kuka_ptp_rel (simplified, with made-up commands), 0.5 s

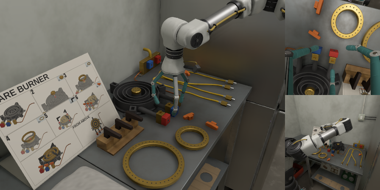R joints 120 37 -117 112 104 -73 -4, 567 -136 917, 0 0 -100, 32 95 0, 92, tips 0 -53 200, 45 26 200, -45 26 199. Torso joints 292. Base. Camera 175 614 1489, 48 -69 -53, -82 -57 0

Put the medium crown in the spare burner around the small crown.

PTP_REL {A1 -1.53, A2 1.33, A3 -2.47, A4 15.92, A5 -8.43, A6 4.71, A7 14.86}
GRIP(136.6)
SET_thumb({thumb_x 0.0, thumb_y -21.2, thumb_z 0.1})
SET_index({index_x 18.0, index_y 10.3, index_z 0.2})
SET_middle({middle_x -18.9, middle_y 10.4, middle_z 0.2})
